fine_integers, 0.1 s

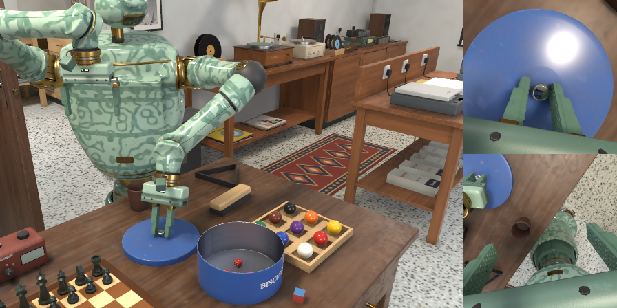R 445 -6 327, 0 0 -100, 0 -100 0, 110. L 546 164 35, 33 -11 -94, -31 -95 1, 25. Camera 1443 287 623, -92 5 -38, 5 100 2
44451,-567,32740,31414,0,-20,11000,54559,16371,3540,29966,-4756,5350,2544

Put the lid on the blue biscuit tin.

44448,-571,32741,31412,1,-14,11000,54530,16320,3577,29969,-4761,5351,0
